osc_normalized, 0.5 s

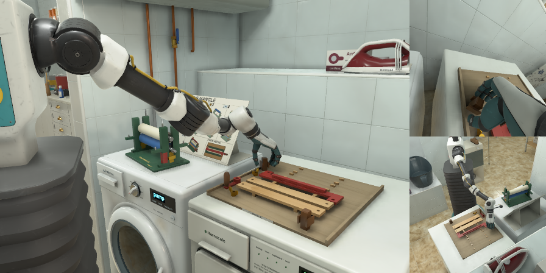R 310 -797 895, 9 -1 -100, -15 -99 0, 44, tips 15 17 125, 21 76 125, 4 76 125, -13 77 122, -27 79 109. Base. Camera -706 -252 1306, 93 -27 -26, -29 -96 -2

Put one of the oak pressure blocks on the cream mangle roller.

[0.001, 0.001, -0.005, 0.000, 0.000, 0.000, 0.28, -0.001, 0.039, 0.005, 0.000, -0.025, -0.003, 0.000, -0.023, 0.000, 0.000, -0.030, 0.000, 0.001, -0.026, -0.002, 0.000, 0.000, 0.000]
